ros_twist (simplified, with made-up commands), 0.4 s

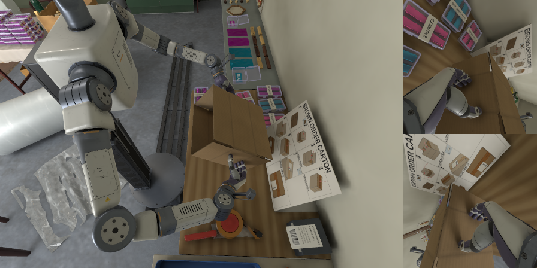R 501 -282 990, 11 99 4, 59 -3 -81, 69, tips 16 5 124, 21 90 125, 4 89 125, -12 90 121, -27 92 108. L 532 53 1003, -10 -99 -7, -60 0 80, 70, tips 15 -4 125, 21 -89 126, 4 -89 125, -12 -90 122, -28 -92 108. Base. Camera 356 -630 1719, 2 56 -82, 99 -10 -5

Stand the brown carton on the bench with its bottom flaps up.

right_twist: {linear: {x: 0.010, y: -0.008, z: 0.017}, angular: {x: 0.08, y: 0.67, z: -0.01}}
right_gripper: {position: 0.068}
right_thumb: {thumb_x: 0.000, thumb_y: 0.000, thumb_z: 0.000}
right_index: {index_x: 0.000, index_y: 0.000, index_z: 0.000}
right_middle: {middle_x: 0.000, middle_y: 0.000, middle_z: 0.000}
right_ring: {ring_x: 0.000, ring_y: 0.000, ring_z: 0.000}
right_little: {little_x: 0.000, little_y: 0.000, little_z: 0.000}
left_twist: {linear: {x: 0.026, y: -0.008, z: 0.020}, angular: {x: 0.08, y: 0.68, z: 0.00}}
left_gripper: {position: 0.067}
left_thumb: {thumb_x: 0.000, thumb_y: 0.000, thumb_z: 0.000}
left_index: {index_x: 0.000, index_y: 0.000, index_z: 0.000}
left_middle: {middle_x: 0.000, middle_y: 0.000, middle_z: 0.000}
left_ring: {ring_x: 0.000, ring_y: 0.000, ring_z: 0.000}
left_little: {little_x: 0.000, little_y: 0.000, little_z: 0.000}
cmd_vel: {linear: {x: 0.000, y: 0.000}, angular: {z: 0.000}}
